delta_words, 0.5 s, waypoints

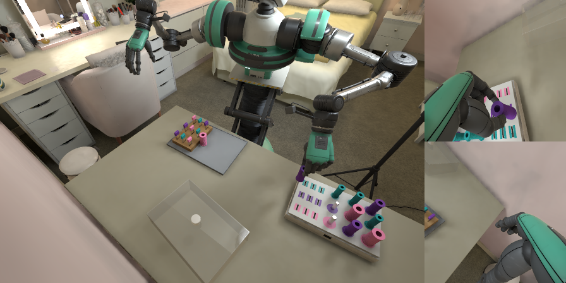R -291 413 838, 0 100 0, -42 0 -91, 96, tips 15 -12 123, 21 106 124, 4 106 125, -13 107 122, -28 104 102. L 298 565 403, 1 100 1, 24 -2 97, 12, tips 15 -27 124, 15 -63 125, 7 -45 63, -10 -43 56, -22 -42 51. Base. Camera 719, -1 73 69, 100 2 0

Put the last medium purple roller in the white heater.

R right 0 L right 97 up 10 near 81 tipnear 1 ccw 15 close 12t501486496i502514496m500500500r500500500l500500500 B500500500
